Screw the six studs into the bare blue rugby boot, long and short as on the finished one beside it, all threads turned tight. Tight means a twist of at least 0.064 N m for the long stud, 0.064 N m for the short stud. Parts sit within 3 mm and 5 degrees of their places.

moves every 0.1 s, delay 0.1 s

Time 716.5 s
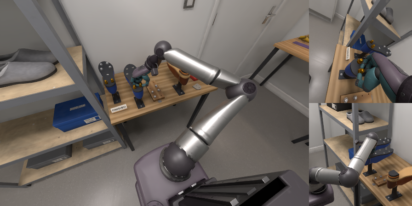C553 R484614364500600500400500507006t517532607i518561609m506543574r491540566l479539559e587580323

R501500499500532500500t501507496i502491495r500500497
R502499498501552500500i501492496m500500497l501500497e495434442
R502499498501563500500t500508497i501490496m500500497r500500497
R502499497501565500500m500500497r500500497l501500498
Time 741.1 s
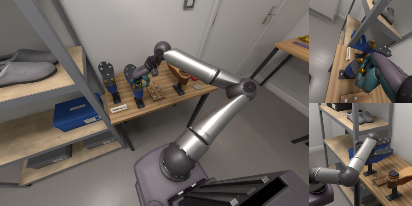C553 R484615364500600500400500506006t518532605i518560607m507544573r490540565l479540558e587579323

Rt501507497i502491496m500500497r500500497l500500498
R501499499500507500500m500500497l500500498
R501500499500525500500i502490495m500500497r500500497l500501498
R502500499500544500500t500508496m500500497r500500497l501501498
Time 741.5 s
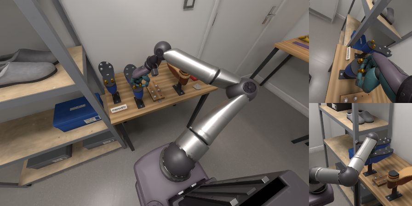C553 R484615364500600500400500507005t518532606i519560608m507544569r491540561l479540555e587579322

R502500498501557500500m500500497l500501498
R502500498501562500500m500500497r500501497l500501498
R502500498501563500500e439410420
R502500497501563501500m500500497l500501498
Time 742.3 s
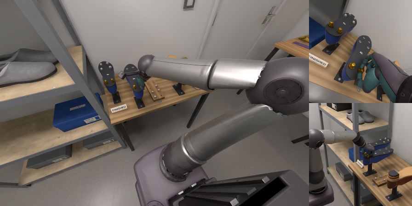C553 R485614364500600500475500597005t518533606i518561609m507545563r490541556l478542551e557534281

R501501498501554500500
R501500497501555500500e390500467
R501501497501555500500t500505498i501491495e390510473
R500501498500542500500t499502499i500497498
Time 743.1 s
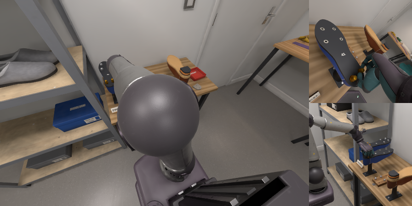C553 R485615363500600500564500577007t518532606i518562608m507545563r490542556l478542551e507531266

R501501501500443500500t499498500m500498507r500498506l501498505
R499501502500440500500m500498507r500499505l500498504
R498500501500437500500i500501500m499500506r500500503
R499500501500436500500m499500504r500500502l501498503
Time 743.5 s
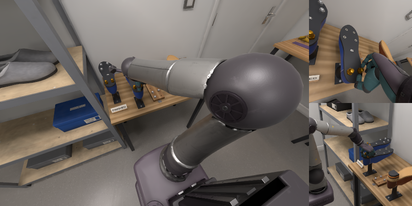C553 R485615364500600499512501599013t517527606i517567608m507543569r490540561l479540555e539529275

R500500501501437501500m500501503r500500502e608561562
R500500501501437501500i500499500m500500502l501499503
R500500502500437501500r500500502
R500501502500436500500r500500502
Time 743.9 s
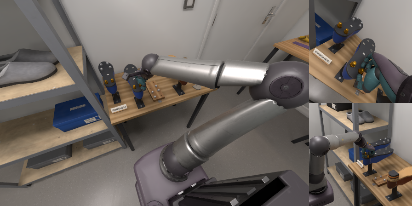C553 R485615364501600500444501583013t517528606i517567608m506544573r490540563l479538557e573545293

R499501501500435500500r500500502l500501501e534594577
R499502500500445501500t500505500i500495500r500500502l500501501
R499501499500463501500
Ri501495500l500500501
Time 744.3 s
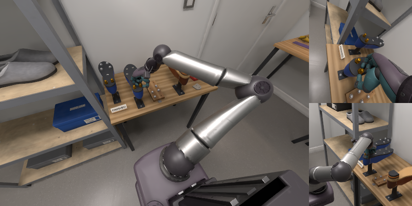C553 R484615364501600500404501529011t517528606i517566608m506543574r490540565l479539559e588573317

Ri500495500
Rt500496500i501495500
R500500499t500499499i500498499
R500500499500509500500t501503498i501495497m500500498r500500497l500501498
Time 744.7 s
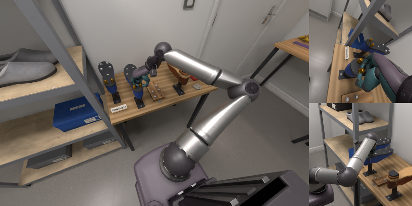C553 R484615364500600500401500513006t517531606i518561608m506543574r490540566l479539560e588579321

R501500499500525500500t501508496i501493495m500500497l501500497
R502500499500540500500t501507497m500500497
R502500498501549500500t501508497i502491496m500500497r500500497l501500497e485433443
R502500498501553500500i502490496m500500497
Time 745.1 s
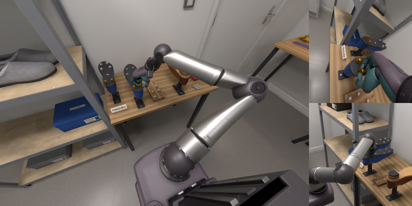C553 R484615364500600500406500533005t518532605i518561607m506543571r491540564l479539557e588571315

R502500498501555500500m500500497r500500497l500500498
R502501498501556501500m500500497r500500497l500500498
R502501498501556501500m500500497l500500498e421432437
R502501498501547501500m500500497r499500497l500501498
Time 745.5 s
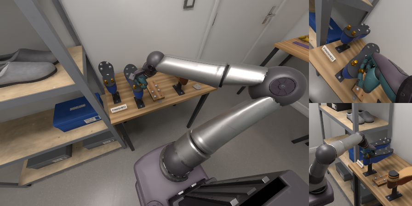C553 R485615364501600500440500580004t516533606i519561608m506543568r491540560l479539555e575547295

R503502499500531500500
Rt503504498i500494497r500500499
Rt500501500i500499500m500500502r501500501l500499501
R505501500t500498500i500502500m500500502
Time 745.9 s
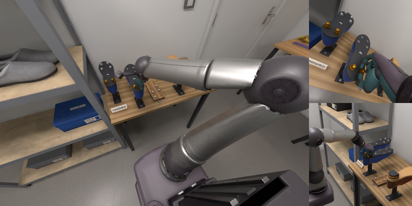C553 R484615364500600500476500597005t515533606i519562609m506543565r490540558l479540553e558534283

Rt500495501i500504500r500500501
Rt499495500i499505500
hold
hold
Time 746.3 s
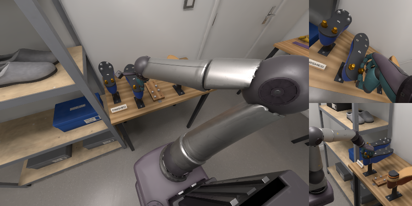C553 R485615364500600500478500598011t514529607i519565608m506543567r491540559l478539554e557534282

R500500500i500503501
hold
R500496500t502499500i499504500m500500503r500500503l501500502
R500487500m500500505r500500504
R502477503500499500500t502499500m500500506r500499503l500501504
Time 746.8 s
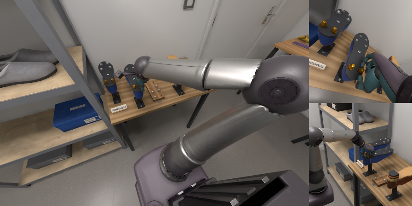C553 R485614364500600500478500598014t515527606i518569608m506543568r491540560l479539555e557534282

R506469508500497500500t502499500i499499499r500500502l500500503
R514469520500492500500r499500502l500500503
R525475535500487500500i500498500m500500501
R534488548500483500500r500500502
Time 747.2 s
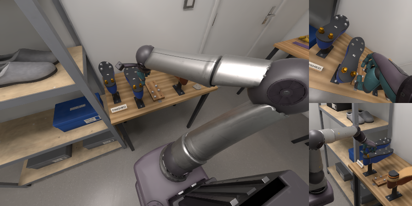C553 R487606366500600500475500597015t517526606i517569607m506543573r491540563l479539558e562536284

R539502554500480500500l500500501
R534522548500480500500
R524543534500479500500r500501501e537544542
R513559518501479500500e532544537
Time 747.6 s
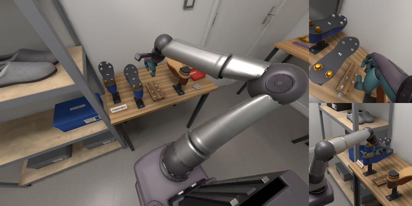C553 R498607383500600499453500589015t517526606i517568608m506543574r491540565l479539559e575547296

R505569507501479500500e529544533
R502569501501480500500e525544530
R500565499500480500500e522545528
R500557499500480500500e520546526
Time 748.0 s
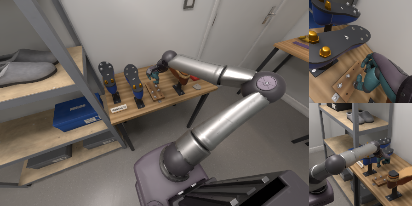C553 R501628387500600500434500575015t517526606i517568608m506543574r490540566l479539560e585561308

R499548499500479500500e519547523
R499534499501483500500
R499519499501489500500
hold
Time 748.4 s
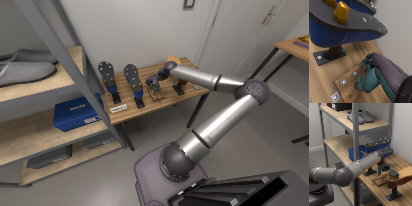C553 R500643387500600500420500560015t517526606i517568608m506543574r490540566l479539560e590575315

R500502499
hold
hold
hold
R500506498
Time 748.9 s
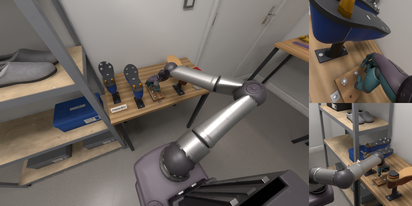C553 R500644387500600500418500558015t517526606i517568608m506543574r490540566l479539560e591578317

R500513498500499500500
R500518498
R500518499500498500500
R500515499
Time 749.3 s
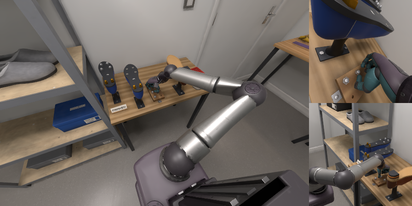C553 R501648387500600500418500557015t517526606i517568608m506543574r490540566l479539560e591579317

R500512499
R500509499
R500506499t500505500i500495500
R500503499
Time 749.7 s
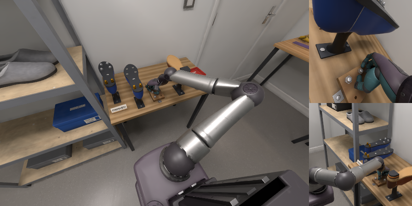C553 R501652386500600500417500556015t517526606i517568608m506543574r490540566l479539560e591581318

Ri500495500
Ri501495500
hold
Rt500502500i500496500
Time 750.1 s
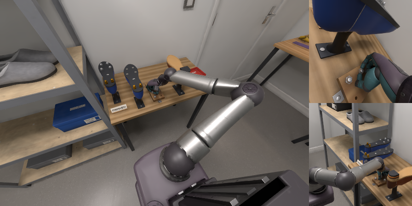C553 R500653387500600500417500556007t517531606i518562607m506543574r490540566l479539560e591581319

Rt501501500i500500501
Rt501501499i500498499r500500499l500500499
Rt501504498i501495498m500500497r500500497l500500497
Rt500506497i501493497l501500497
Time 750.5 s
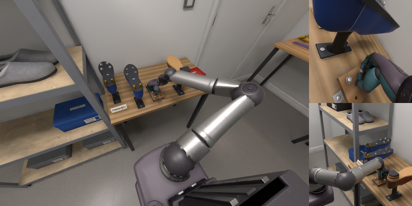C553 R500653387500600500417500556006t518531606i518561607m506543574r490540566l479539559e591581319

Rm500500497r500500497
Rt500507497i501492497m500500497r500500497l501501498
R500497499m500500497l501500498
R500492499m500500497r500500497l500500498e501501499
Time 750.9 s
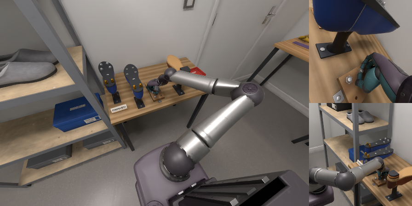C553 R500653387500600500417500556005t518532606i518560607m506543569r491540562l479540556e591581319

R500486499m500500497r500500497l500500498
R500480499
R500474499m500500497r499501497l500501498
R500468499
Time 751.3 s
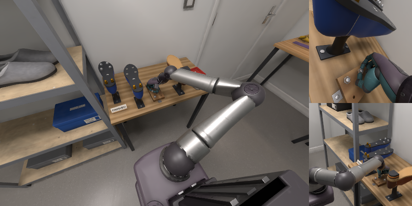C553 R501648386500600500417500556005t517532606i518560608m506543566r491540559l479540553e592581318

R500458499
R500448499m500501498r500501499l500501499e498485491
R500440499500501500500e496484491
R500436498e494483492
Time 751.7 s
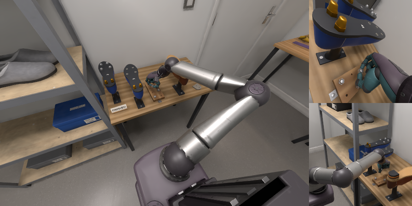C553 R501635387500600500417500556005t517532606i518560608m506544563r490541557l478541552e591576315

R499433498m500501499r500501499l500501499e492481492
R497434499e489480495
R487439504e482479504
R475448509e473480514
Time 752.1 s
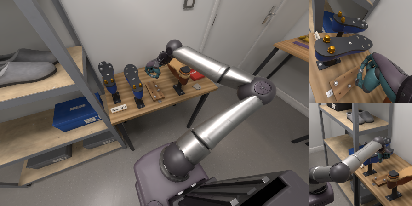C553 R500614387500600500418500557005t517532606i518560608m506545562r490542556l478542551e589570313

R460465516499501500500e465483526
R449481521e458487533
R442492524500501500500e454491537
R440497525e451495538
